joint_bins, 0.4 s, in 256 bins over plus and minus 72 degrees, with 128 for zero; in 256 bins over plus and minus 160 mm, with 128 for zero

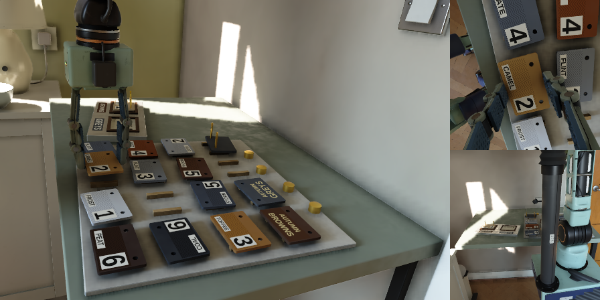R joints -4 -1 0 135 0 46 -84, 333 18 54, 1 0 -100, 100 -5 1, 55. Torso joints 262. Base. Camera 195 -588 319, 50 78 -37, 86 -50 11

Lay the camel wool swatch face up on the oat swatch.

61 137 84 107 132 142 156 91 128 128 128 128
